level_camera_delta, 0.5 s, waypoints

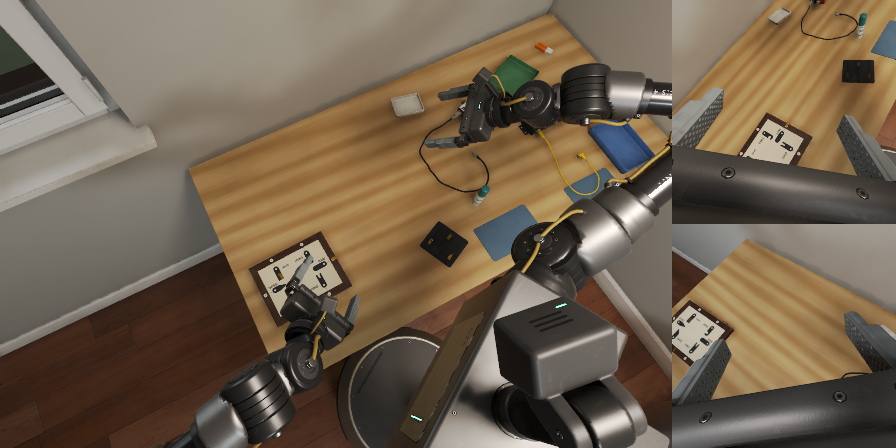R 219 769 542, -72 63 30, 30 -10 95, 110. L -14 781 181, 27 57 78, 74 39 -54, 110. Base. Camera 1188, -1 93 36, 100 1 0

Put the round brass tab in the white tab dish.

R497501502500500500500 L497501502500500500500
